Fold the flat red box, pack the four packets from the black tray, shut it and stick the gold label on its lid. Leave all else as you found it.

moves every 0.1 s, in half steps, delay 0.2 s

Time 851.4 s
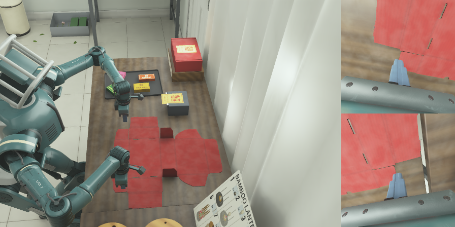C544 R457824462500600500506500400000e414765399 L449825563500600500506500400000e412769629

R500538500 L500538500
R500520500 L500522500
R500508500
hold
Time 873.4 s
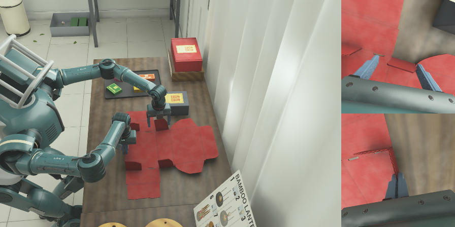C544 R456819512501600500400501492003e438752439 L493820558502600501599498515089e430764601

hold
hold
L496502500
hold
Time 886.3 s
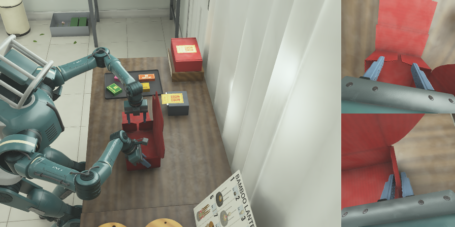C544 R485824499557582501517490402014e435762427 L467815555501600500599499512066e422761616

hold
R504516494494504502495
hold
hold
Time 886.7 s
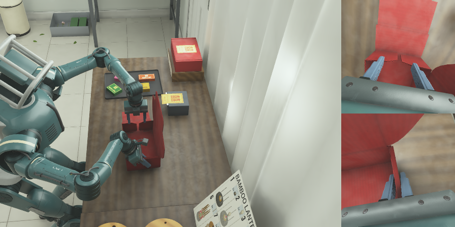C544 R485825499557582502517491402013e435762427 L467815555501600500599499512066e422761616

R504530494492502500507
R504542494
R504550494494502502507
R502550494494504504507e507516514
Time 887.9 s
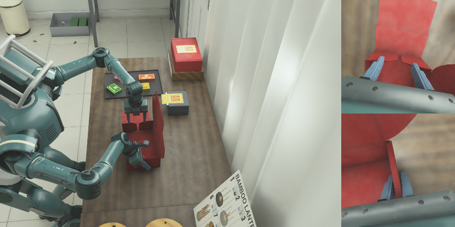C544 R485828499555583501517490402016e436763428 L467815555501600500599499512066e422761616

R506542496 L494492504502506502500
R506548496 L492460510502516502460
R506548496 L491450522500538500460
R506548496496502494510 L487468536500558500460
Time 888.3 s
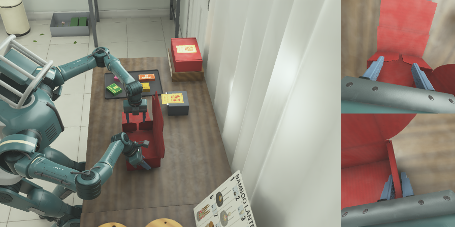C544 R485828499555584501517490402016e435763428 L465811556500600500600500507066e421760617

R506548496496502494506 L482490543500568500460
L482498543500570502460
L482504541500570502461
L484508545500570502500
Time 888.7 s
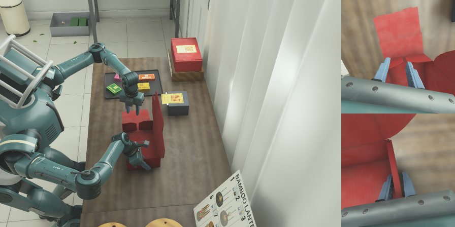C544 R484829499554584501517490402022e436763428 L461806565501600500592499461030e415759624

L488516556502570502500
L495524568502570502500
L505540584500570502500e452518542
L514556599500568502500e448522542
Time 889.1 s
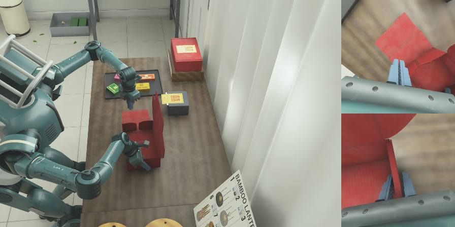C544 R484829499554584501517490402022e436763428 L458808576501600501561500421000e408762632

L516568597500558500500e457526532
L515574579500548500500e467524523
L510572544502528500500
L505568516
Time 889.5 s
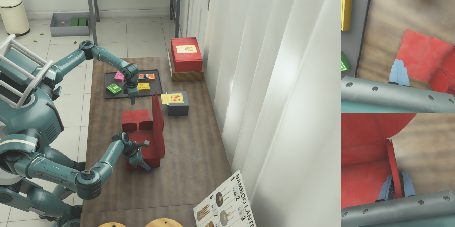C544 R484829499554584501517490402022e436763428 L460821596501600500522500402000e398767639

L504554502
R508544496 L504538500500500502500
R508532496 L504520500
R508522496
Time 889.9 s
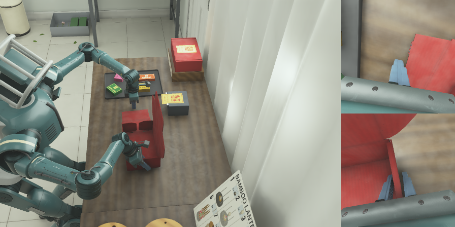C544 R484829499554584501517490402022e436763429 L460832598501600501518500402000e398770640

R508520496 L504508500500500500500
hold
hold
hold
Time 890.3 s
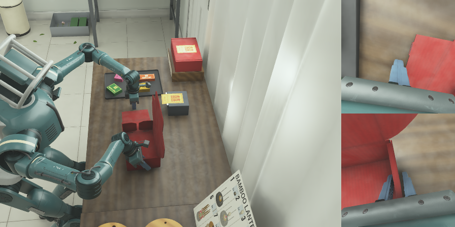C544 R485828499555584500517489402022e436763429 L460832598500600500517500402000e398771640

L507506486
L509502474
L507502476
L504500490
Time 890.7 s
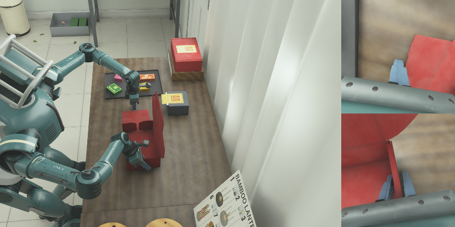C544 R485828499555583500517489402022e436763428 L461832595500600501517501402000e400771638

L502492492
L502482490
L504472488
L505466484
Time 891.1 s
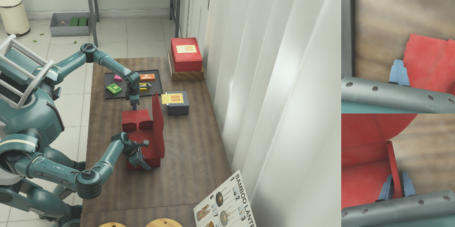C544 R485828499555583500517489402022e436763428 L461831595500600501518501402000e400770638

L505462478
L505464472
L507466464
L507468462
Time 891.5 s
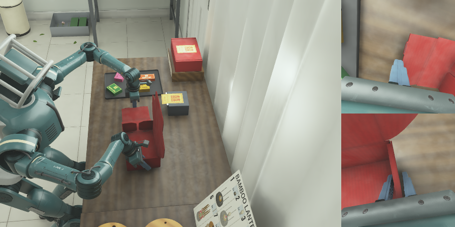C544 R485828499555583500517489402022e436763428 L461823592501600502518501402000e402768637

L505474480
L500484506
L495514534
L492544544
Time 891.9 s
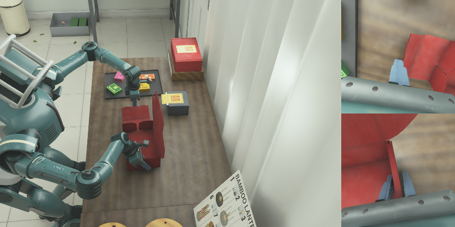C544 R485828499555583500517489402022e436763429 L462817590501600501518501402000e403766636

L495566538
L499572526e486516509
L502548512
L502518504
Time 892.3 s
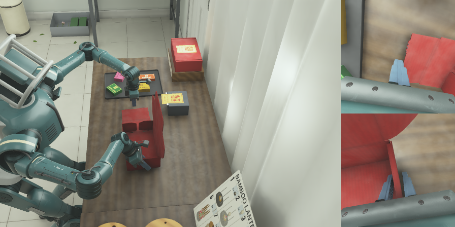C544 R485828499555583500517489402022e436763429 L460829597501600500517500402000e398769639

hold
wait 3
L504504500
hold
hold
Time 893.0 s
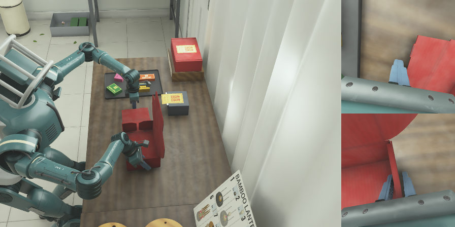C544 R485828499555583500517489402022e436763429 L461831598501600500517500402000e398770640

hold
L505502486
L505498472500500502500
L505484472
L507470478
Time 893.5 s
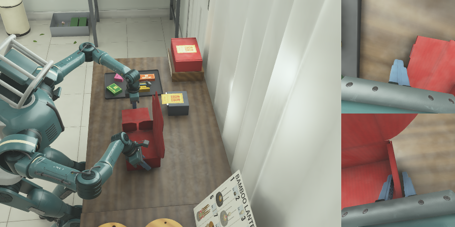C544 R485828499555583500517489402022e436763429 L461831596501600500517500402000e400770638

L507464472498500500500
L509462464
L512466454
L512474446496500500500
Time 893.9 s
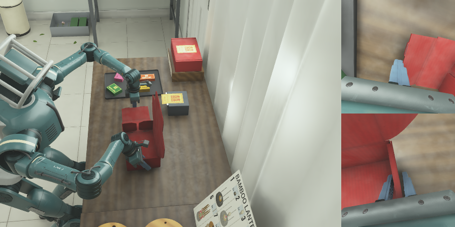C544 R485828499555583500517489402022e436763429 L462824592500600501518501402000e403767637

L514496442482500497500
L512518444470500495500
L507536466468500495500
L505542484472500495500
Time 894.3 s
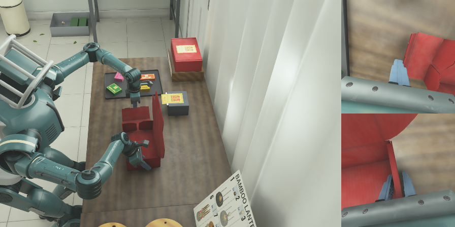C544 R485828499555583500517489402022e436763429 L464820581501600493518493402000e406768634

L505516486488498490500
L507476476507496482500
L509450462517496477500
L512450452519496477500
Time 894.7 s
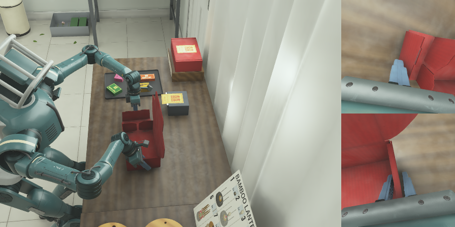C544 R485828499555583500517489402022e436763428 L464823577508598480518479404000e403770636

L512458446519496477500e535470471
L512468442519496477515e539470465
L512478446519498477500
L510490456517500479532
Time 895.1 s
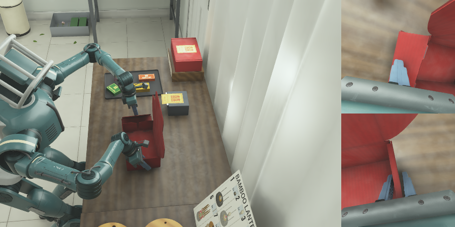C544 R485828499555583500517489402022e436763429 L466813567526596494518489402000e410764631

L509500466515500481500
L507506474513500484500
L505506486508500492500
hold
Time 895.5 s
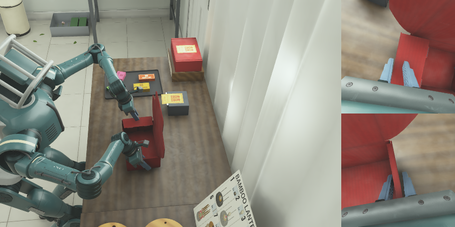C544 R485828499555583500517489402022e436763429 L467811558541591506518498402032e416762624

L502506500
hold
L504506498500500500500
L513514484502500498500
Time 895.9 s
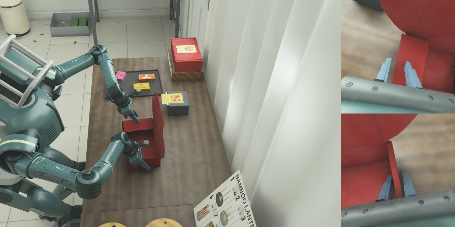C544 R485828499555583500517489402022e436763429 L468811557543590508518500402033e417762623

L523524473502500494500
L527536481502500492500
L526542497502500492495
L524544507502500492500
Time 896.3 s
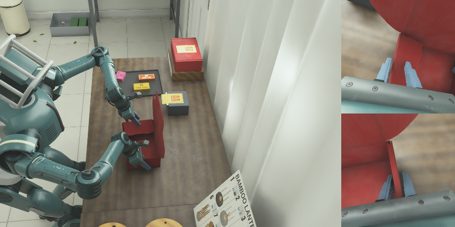C544 R485828499555583500517489402022e436763429 L471814553547588508517500402033e420763619

L522544513504500492493
L517544519514500493492
L513542525524500495500
L509538522520498499493
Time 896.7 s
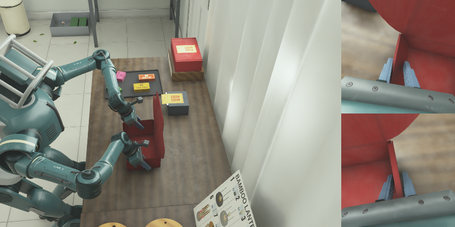C544 R485828499555583500517489402022e436763429 L474821554553584512517503401023e421767619

L507530516510498502500
L506522510506498502493
hold
hold
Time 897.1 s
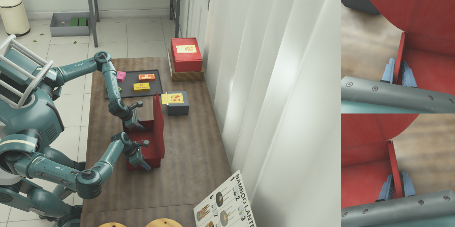C544 R485828499555583500517489402022e436763429 L475825556554582518517511402016e422768617

L504514506504498502494
L504514506504498502494
hold
hold
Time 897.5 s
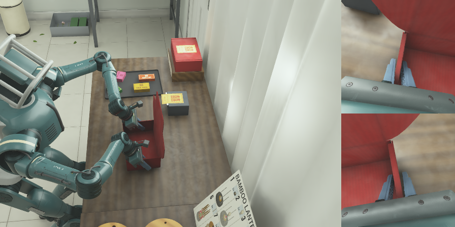C544 R485828499555583500517489402022e436763429 L475825556554582517516510402014e421768617

L504512506506498502495
hold
hold
L504526504506496502507
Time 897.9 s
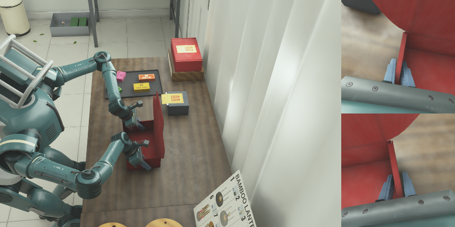C544 R485828499555583500517489402022e436763429 L475825556554582517516509402013e421768618

L504538504
L504550506
L502548506506498504507
L504546506
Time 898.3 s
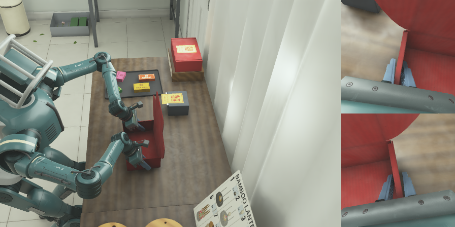C544 R485828499556583500517489402022e436763429 L475827556554582517517509402015e421769617

L506542504506498498507
L506538504
hold
hold
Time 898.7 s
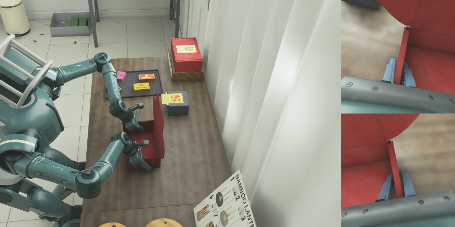C544 R485828499555583500517489402022e436763429 L475829557552584518517510402015e422770617

hold
hold
hold
L506536504506498496510
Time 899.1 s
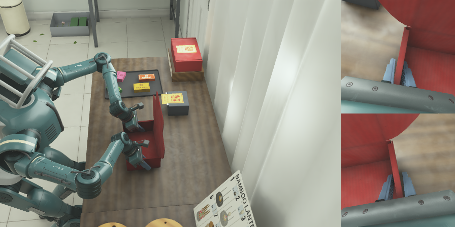C544 R485828499555583500517489402022e436763429 L475829557552584518517510402015e422770617

L506540504506498496507
L506544504
L506544504
hold
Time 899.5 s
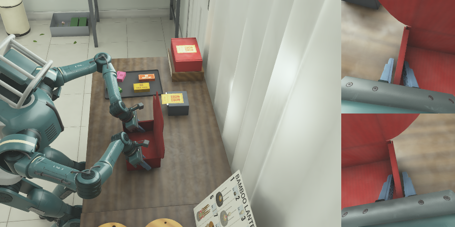C544 R485828499556583500517489402022e436763429 L475829557552584518517511402022e422770617

hold
hold
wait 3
R504520496498500498508 L508538504504498494508
R506498498 L510506504504498496500
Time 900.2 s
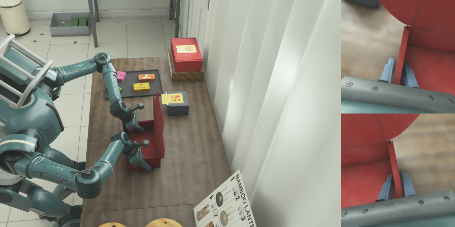C544 R485828499555583500517489402022e436763429 L474829556551584517516510402022e422770617

R506468498500502500506 L510466502502500498505
R502432498506502508500 L506420500496498504500
R492410498509502516500 L490388500485494513540
R488406494509504524500 L475392517477480519500
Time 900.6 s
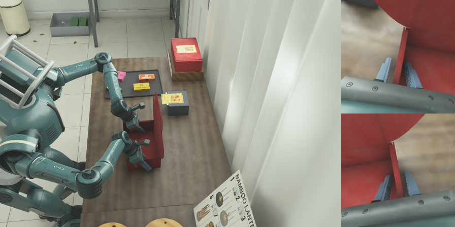C544 R485824499554584500516489402033e435759428 L476824556549586516515510402033e421766617

R487416483509510528497 L464418541475466519500
R488434460509522530500 L460454563477450513500
R489458430509536532500 L457486576484438507500
R491476414507544532500 L455504582486432505500
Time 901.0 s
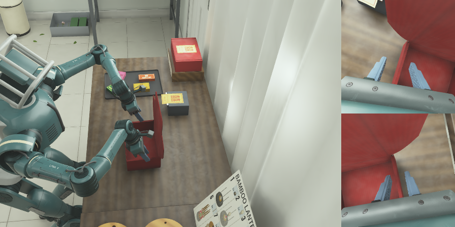C544 R482804497537593504512499401030e432752424 L470804562535593509533497406065e415759625

R491484410505546530500 L455506584486432505500e444500550
R493488412503544528500 L455508584488434506500e440502550
R495488416503546528500 L455508582488434506500
R504490434509546528500 L455508582486432505500
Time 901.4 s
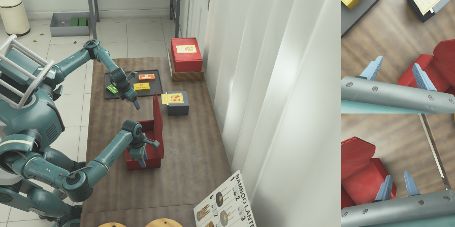C544 R481799478516599500480503402030e427751416 L460804580525596514574490433073e403760636

R516492457513546525500 L457506582486432505500
R525496473517546521500 L455506582488432506500
R532496489519546519500 L455508580488434506500
R536496497521546519500 L455506580488434506500
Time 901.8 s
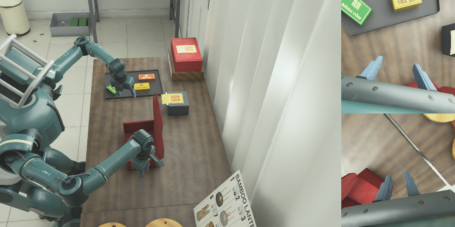C544 R484796465495600509444504417030e427752415 L449805600513598514598489485073e388763644

R540496502521546517500 L457506580486434505500
R542498502521546515500 L457506578486434505500
R542496504521546517500 L457508580488432506500
R542496504521546517500 L459520579488434504500
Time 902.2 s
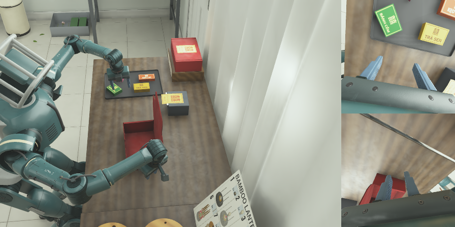C544 R491795465489596525421507438030e430755420 L441806615505600508596493528073e373765649

R544496504521546515500 L461536569488442504500
R542494504521544515500 L476552543494464504500
R538496503518538513500 L491558516
R524500501512524508500 L498542502500498500500
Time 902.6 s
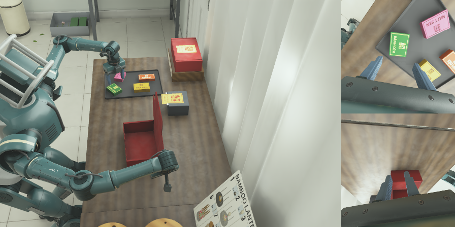C544 R500793466489589545405503469030e434758426 L432811630500600500573500568073e360767651

R508500500
hold
hold
hold
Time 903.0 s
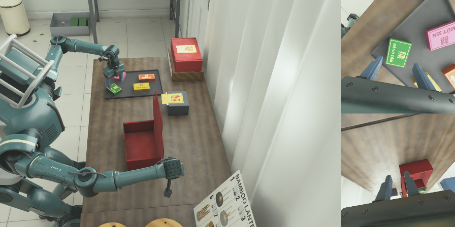C544 R504793466491584553401499484030e435758428 L432818631500600500572500570073e359767651

hold
R500500498
R498500498 L500498500
hold
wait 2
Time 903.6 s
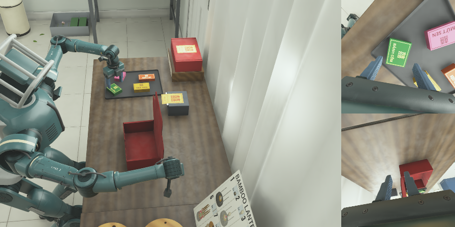C544 R504793466491585552401500484030e435758428 L432818631500600500572500569073e359767651

L490524506
L482546511
L484554509
L494548502500500500497
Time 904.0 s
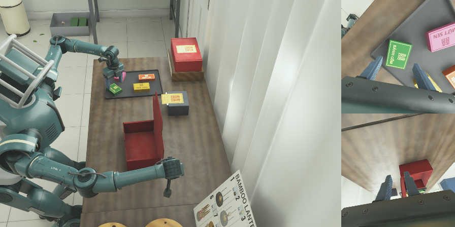C544 R504793466491585552401500483030e435758428 L429824633500600500572500570073e357768651

L498530500
L500510500500500500497
hold
L500500500500500498497
